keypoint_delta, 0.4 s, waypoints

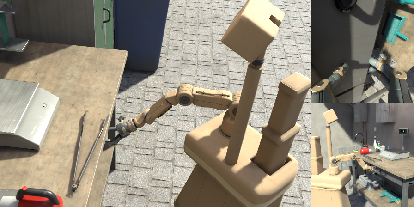R -150 1358 1324, -86 44 -25, 43 90 9, 36, tips 0 -32 124, 10 18 123, -10 18 123. Camera 1397, 4 65 76, 100 -6 0

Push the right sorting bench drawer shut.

R569494493482463497519538504t500484498i500527500m500527500
